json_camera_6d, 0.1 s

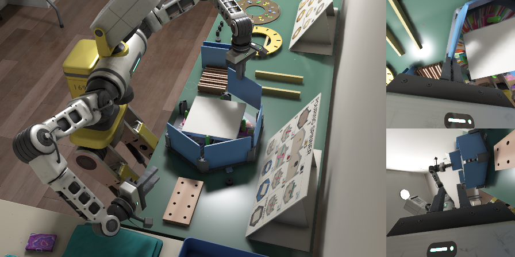R -116 138 1345, 57 -60 56, 5 71 70, 30. L 174 -194 1669, 5 71 70, -72 51 -47, 3. Base. Camera 1227, -5 -71 -70
{"right": {"position": [-0.116, 0.138, 1.345], "rotation": [0.819, 0.374, -0.435, 0.050, 0.709, 0.703], "gripper": 0.030}, "left": {"position": [0.174, -0.194, 1.669], "rotation": [0.688, 0.481, -0.543, -0.723, 0.510, -0.465], "gripper": 0.003}, "base": [0.000, 0.000, 0.000]}

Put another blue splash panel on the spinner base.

{"right": {"position": [-0.116, 0.137, 1.345], "rotation": [0.819, 0.373, -0.436, 0.053, 0.708, 0.704], "gripper": 0.030}, "left": {"position": [0.174, -0.186, 1.680], "rotation": [0.688, 0.481, -0.543, -0.723, 0.510, -0.466], "gripper": 0.000}, "base": [0.000, 0.000, 0.000]}
